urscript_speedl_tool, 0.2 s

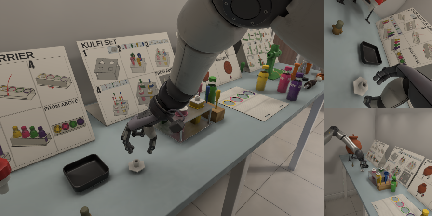R -47 343 433, 0 100 0, -99 0 15, 36, tips 13 15 104, 20 64 106, 6 63 105, -9 34 55. Base. Camera 399, 1 46 89, 100 -2 0

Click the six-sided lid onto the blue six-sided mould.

speedl(in_tool([0.009, 0.005, 0.006, 0.00, 0.00, 0.00]), a=5)
rq_move(142)
set_thumb([0.000, 0.000, 0.000])
set_index([0.000, 0.000, 0.000])
set_middle([0.000, 0.000, 0.000])
set_ring([0.000, 0.000, 0.000])
set_base([0.000, 0.000, 0.00])
